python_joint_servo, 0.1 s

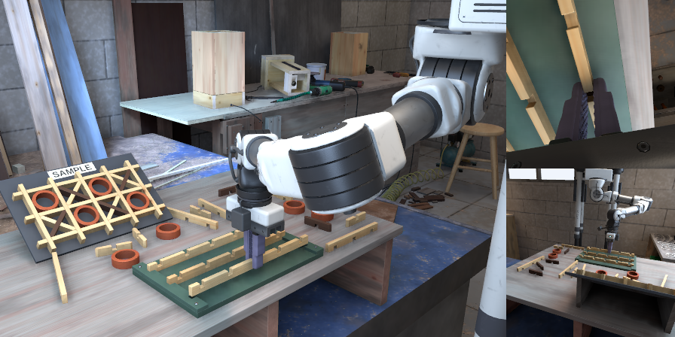R joints -87 85 110 135 108 80 55, 544 104 37, 0 0 -100, -96 27 0, 8. Torso joints 659. Base. Camera 91 888 515, 48 -82 -31, -86 -51 1
arm.servo_j([-1.512, 1.481, 1.917, 2.348, 1.879, 1.390, 0.966])
arm.gripper.move(0.008)
torso.move(0.659)
base.move(0.000, 0.000, 0.000)

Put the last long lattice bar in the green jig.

arm.servo_j([-1.507, 1.477, 1.923, 2.341, 1.885, 1.386, 0.966])
arm.gripper.move(0.000)
